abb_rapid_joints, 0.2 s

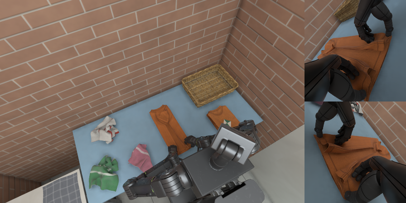R joints 22 45 -83 132 -6 -70 63, 285 -64 15, 0 0 -100, 89 47 0, 31, tips 12 17 104, 17 61 105, 3 61 105, -10 61 102, -23 63 92. L joints 22 45 -83 132 -6 -69 62, 283 63 15, 0 0 -100, -88 48 0, 31, tips 13 -17 104, 18 -61 105, 4 -60 105, -10 -61 102, -23 -62 92. Torso joints 779. Base. Camera -11 277 1328, 50 -17 -85, -42 -90 -7
T_ROB_R: MoveAbsJ [21.9,45.2,-83.4,131.6,-6.0,-69.5,62.7], vmax, fine, tool0;
T_ROB_R: g_MoveTo 30.9;
T_ROB_R: Set_thumb [12.2,17.4,104.4];
T_ROB_R: Set_index [17.3,61.2,105.1];
T_ROB_R: Set_middle [3.1,60.5,105.0];
T_ROB_R: Set_ring [-10.2,60.6,101.9];
T_ROB_R: Set_little [-23.3,62.6,92.0];
T_ROB_L: MoveAbsJ [21.8,45.4,-83.3,131.8,-5.6,-69.0,62.2], vmax, fine, tool0;
T_ROB_L: g_MoveTo 31.4;
T_ROB_L: Set_thumb [12.7,-16.5,104.3];
T_ROB_L: Set_index [18.2,-60.6,105.3];
T_ROB_L: Set_middle [3.8,-60.4,105.0];
T_ROB_L: Set_ring [-10.5,-60.7,102.3];
T_ROB_L: Set_little [-22.7,-62.2,91.6];
Set_torso [778.8];
Set_base [0.0,0.0,0.0];

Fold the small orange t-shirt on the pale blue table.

T_ROB_R: MoveAbsJ [22.2,44.6,-83.2,130.9,-5.2,-69.5,62.5], vmax, fine, tool0;
T_ROB_R: g_MoveTo 24.0;
T_ROB_R: Set_thumb [12.2,21.4,104.4];
T_ROB_R: Set_index [17.3,57.2,105.1];
T_ROB_R: Set_middle [3.1,55.5,105.0];
T_ROB_R: Set_ring [-10.2,56.6,101.9];
T_ROB_R: Set_little [-23.3,57.6,92.0];
T_ROB_L: MoveAbsJ [22.2,44.9,-83.2,131.0,-5.0,-68.8,62.0], vmax, fine, tool0;
T_ROB_L: g_MoveTo 24.2;
T_ROB_L: Set_thumb [12.7,-20.5,104.3];
T_ROB_L: Set_index [17.2,-55.6,105.3];
T_ROB_L: Set_middle [3.8,-55.4,105.0];
T_ROB_L: Set_ring [-10.5,-55.7,102.3];
T_ROB_L: Set_little [-22.7,-57.2,91.6];
Set_base [0.0,-0.2,0.0];
